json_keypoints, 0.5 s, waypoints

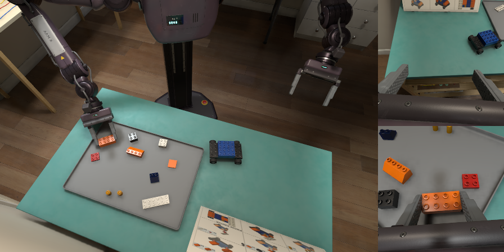R 427 -383 35, 72 12 -68, 17 -99 0, 62. L 493 390 200, 61 -46 -64, -61 -80 0, 110. Base. Camera 883 -130 807, -50 10 -86, 20 98 0
{"right": {"points": [339.6, -397.3, 116.4, 419.5, -342.0, 34.8, 433.6, -423.2, 35.1]}, "left": {"points": [419.9, 445.7, 277.5, 453.8, 338.5, 200.2, 532.5, 441.9, 200.5]}, "base": [0.0, 0.0, 0.000]}

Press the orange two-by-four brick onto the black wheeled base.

{"right": {"points": [356.7, -364.2, 160.4, 430.3, -304.1, 78.9, 451.1, -372.5, 78.6]}, "left": {"points": [419.7, 445.7, 277.6, 453.6, 338.5, 200.3, 532.3, 442.0, 200.6]}, "base": [-0.2, 0.3, 0.000]}
